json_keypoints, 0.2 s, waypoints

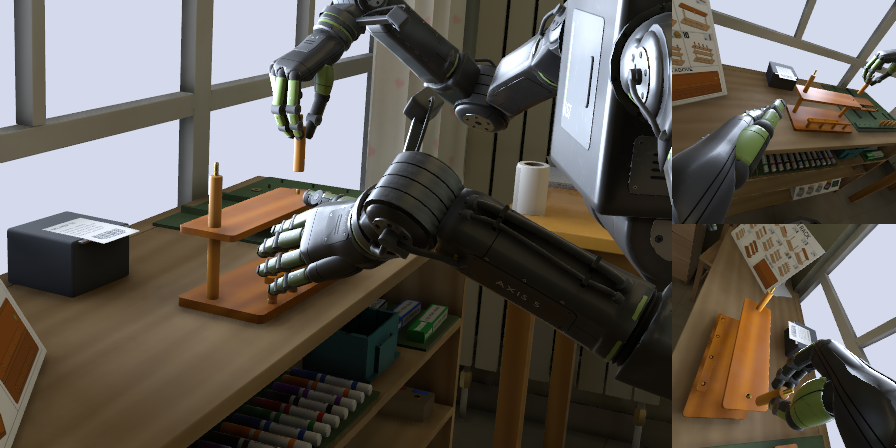R 426 -281 198, 4 3 -100, 72 69 5, 8, tips 16 34 124, 24 56 125, 7 56 125, -10 43 56, -22 42 51. L 335 201 158, -34 -75 -57, -93 37 7, 28, tips 56 -104 74, 26 -141 100, 4 -153 102, -18 -145 97, -40 -123 85. Base. Camera 372 1247 469, 0 -97 -26, -100 -1 6
{"right": {"points": [421.4, -285.1, 318.1, 416.4, -290.9, 197.6, 436.3, -271.9, 199.0], "thumb": [15.8, 33.7, 124.4], "index": [23.7, 56.1, 124.6], "middle": [6.5, 56.5, 125.3], "ring": [-10.2, 43.2, 55.8], "little": [-21.9, 41.8, 50.8]}, "left": {"points": [376.3, 290.5, 226.9, 313.0, 209.9, 160.0, 357.6, 192.0, 156.7], "thumb": [55.5, -103.9, 74.4], "index": [26.4, -141.2, 100.0], "middle": [4.1, -153.0, 102.2], "ring": [-17.8, -145.4, 97.3], "little": [-40.0, -123.2, 84.8]}, "base": [0.0, 0.0, 0.000]}

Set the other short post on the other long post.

{"right": {"points": [422.0, -271.8, 299.2, 419.5, -274.4, 178.9, 433.9, -260.5, 180.0], "thumb": [15.6, 43.9, 120.9], "index": [22.8, 52.9, 123.7], "middle": [5.7, 50.4, 122.7], "ring": [-10.4, 42.6, 55.9], "little": [-21.2, 40.6, 52.2]}, "left": {"points": [376.5, 289.5, 227.3, 313.3, 209.1, 160.1, 357.5, 191.3, 156.9], "thumb": [56.4, -102.8, 75.6], "index": [26.6, -143.7, 96.2], "middle": [4.2, -152.5, 102.7], "ring": [-17.4, -145.1, 96.4], "little": [-40.0, -123.6, 84.0]}, "base": [0.0, 0.4, 0.000]}
